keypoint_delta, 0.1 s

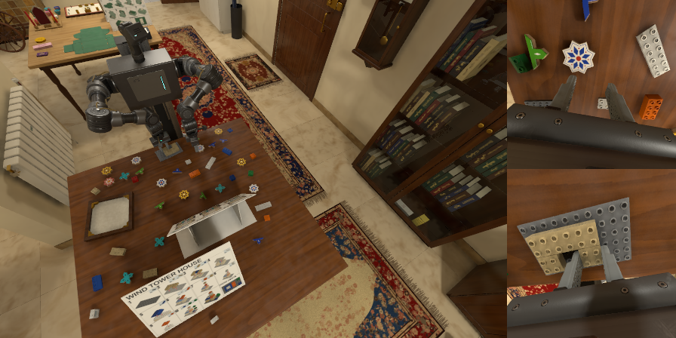R -542 1130 893, 0 100 0, -81 0 -59, 30. L -325 1085 881, 0 100 1, 36 1 -93, 48. Base. Camera 1156, 4 83 55, 100 -5 0

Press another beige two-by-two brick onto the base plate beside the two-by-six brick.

R500505500476501483523501517 L501501499499500500499499500 B500500500
